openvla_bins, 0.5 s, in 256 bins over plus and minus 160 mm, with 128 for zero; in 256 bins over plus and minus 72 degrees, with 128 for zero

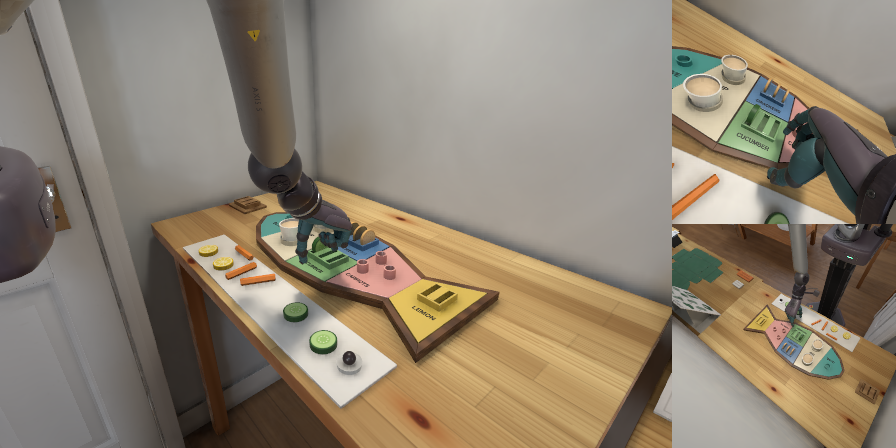R -31 52 709, -11 83 54, 77 -27 57, 40, tips 15 9 124, 15 84 125, 6 43 74, -10 41 65, -22 38 59. Base. Camera 413, -2 -91 -40

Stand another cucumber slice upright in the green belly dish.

129 160 56 80 145 92 105 128 128 128 128 128 128 128 128 128 128 127 128 128 128 128 128 128 128
